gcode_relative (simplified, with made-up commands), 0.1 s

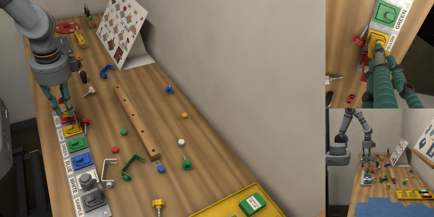R 315 111 114, 0 0 -100, -48 -88 0, 28. Base. Camera 318 -529 672, 36 63 -69, 89 -46 4

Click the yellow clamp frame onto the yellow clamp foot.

G91 G1 X4.2 Y-9.1 Z5.9 A0.9 B-1.7 C0.0 S49.7
